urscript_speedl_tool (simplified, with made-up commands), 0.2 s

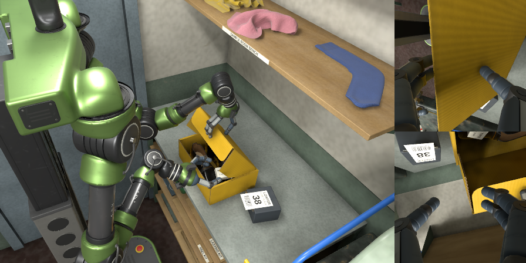R 77 877 763, 80 37 48, -46 -14 88, 66, tips 0 -42 145, 12 41 146, -12 41 146. L 110 861 958, -25 96 -12, 86 28 42, 68, tips 0 40 145, 12 -45 146, -12 -45 147. Base. Camera 1975, 2 67 75, 100 -2 0

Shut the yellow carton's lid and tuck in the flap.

right: speedl(in_tool([-0.046, -0.042, -0.010, 0.16, -0.01, 0.67]), a=5)
right: rq_move(120)
right: set_thumb([0.000, 0.000, 0.000])
right: set_index([0.000, 0.000, 0.000])
right: set_middle([0.000, 0.000, 0.000])
left: speedl(in_tool([0.001, -0.011, 0.017, -0.11, 0.01, -0.03]), a=5)
left: rq_move(148)
left: set_thumb([0.000, 0.000, 0.000])
left: set_index([0.000, 0.000, 0.000])
left: set_middle([0.000, 0.000, 0.000])
set_base([0.000, 0.000, 0.00])
